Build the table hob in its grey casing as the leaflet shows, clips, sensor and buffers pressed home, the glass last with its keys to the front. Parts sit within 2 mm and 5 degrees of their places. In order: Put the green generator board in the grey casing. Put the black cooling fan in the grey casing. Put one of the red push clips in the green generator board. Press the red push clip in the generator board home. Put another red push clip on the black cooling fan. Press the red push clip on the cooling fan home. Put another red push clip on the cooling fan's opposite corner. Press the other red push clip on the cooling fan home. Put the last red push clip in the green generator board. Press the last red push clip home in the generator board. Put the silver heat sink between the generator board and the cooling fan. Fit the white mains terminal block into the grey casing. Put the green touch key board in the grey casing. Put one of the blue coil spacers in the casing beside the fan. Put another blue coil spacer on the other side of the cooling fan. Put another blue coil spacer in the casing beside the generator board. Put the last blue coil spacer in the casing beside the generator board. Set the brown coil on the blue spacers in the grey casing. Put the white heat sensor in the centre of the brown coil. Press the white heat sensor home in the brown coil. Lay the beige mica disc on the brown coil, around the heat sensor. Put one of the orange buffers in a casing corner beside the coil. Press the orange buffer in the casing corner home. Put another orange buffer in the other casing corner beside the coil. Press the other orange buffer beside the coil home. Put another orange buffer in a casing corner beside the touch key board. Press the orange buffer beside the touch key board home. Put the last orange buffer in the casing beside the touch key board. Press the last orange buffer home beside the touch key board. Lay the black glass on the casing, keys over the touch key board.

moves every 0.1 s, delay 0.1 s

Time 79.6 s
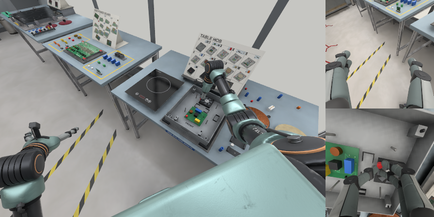C553 R567654389500600500539500592003t500489646i512512648m488505646e579606311 L391617308458559569591524534126t500575645i512426647m488426647e426629204 E478552

hold
R500500500
R500502501
R500503501
R500505499
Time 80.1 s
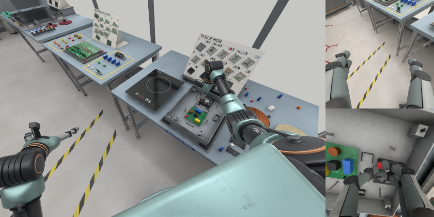C553 R568655390500600500539500592003t500489646i512512648m488505646e578605311 L391617308458559569591524534126t500575645i512426647m488426647e426629204 E478552

R500506499
R500506499
R500503499
hold
hold
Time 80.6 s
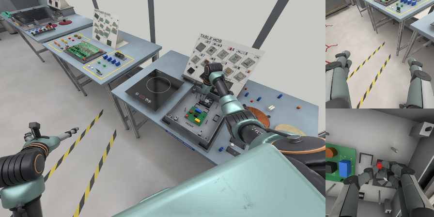C553 R568658390500600500539500592003t500488646i512511648m488505646e578606311 L391617308458559569591524534126t500575645i512426647m488426647e426629204 E478552

Rt500502499i500496498
Rt500499500i500499500
Rt500498500i500502500m500502500
Rt500497500i500503500m500503500
Rt500497500i500504500m500505500
Rt500495500i500505500m500507501
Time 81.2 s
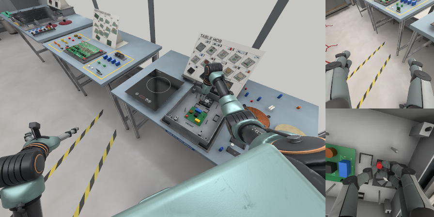C553 R568658390500600500539500592007t500486646i512513648m488507645e578606311 L391617308458559569591524534126t500575645i512426647m488426647e426629204 E478552

Rt500498500i500503500m500507501
Rt500499499i500501499
Ri500499499
Rm500502500
R499497499
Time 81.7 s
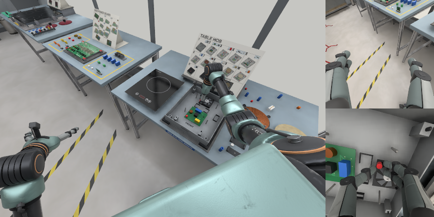C553 R568658390500600500539500592015t500483645i512516647m488515646e578606311 L391617308458559569591524534126t500575645i512426647m488426647e426629204 E478552

R499493499
R500490498
R501489498
R500491501
R500495506
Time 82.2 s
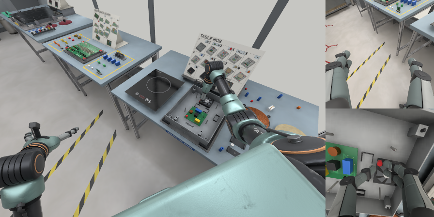C553 R568654390500600501539500592015t500483645i512516647m488515646e578605311 L391617308458559569591524534126t500575645i512426647m488426647e426629204 E478552

R500498509
R501498510
R500498507
hold
R500499499
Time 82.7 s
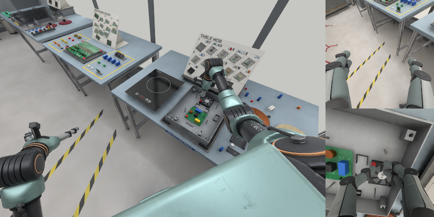C553 R568654394500600500539500592015t500483645i512516647m488515646e575602315 L391617308458559569591524534126t500575645i512426647m488426647e426629204 E478552

hold
hold
R500501499
R500504499
R500505499
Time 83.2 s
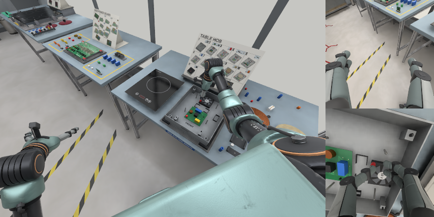C553 R568655394500600500539500592015t500483645i512516647m488515646e575602315 L391617308458559569591524534126t500575645i512426647m488426647e426629204 E478552

R500505499
R500505499
R500507499
R500509500t500500501
R501511500
